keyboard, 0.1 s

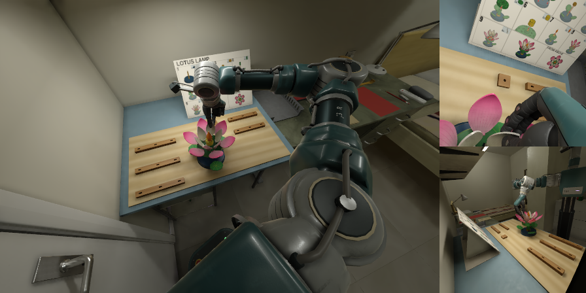R -37 438 415, 0 96 -27, 13 27 95, 0, tips 15 42 124, 24 53 125, 6 53 125, -10 43 56, -22 42 51. Base. Head -37 55. Camera 626, 0 82 57, 100 0 0

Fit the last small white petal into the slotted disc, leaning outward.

> f1
